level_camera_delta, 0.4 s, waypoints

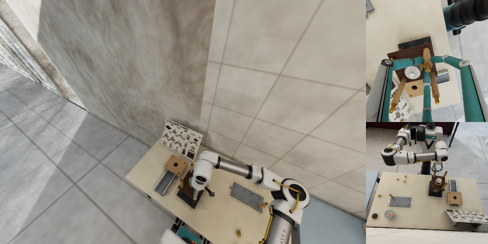R 79 839 224, -3 100 -1, -98 -3 -20, 18, tips 0 -14 199, 13 8 199, -13 8 199. Base. Camera 1149, 0 71 70, 100 0 0

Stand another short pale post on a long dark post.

R499512500500500500485t500505498i490496496m510495496 B500500500
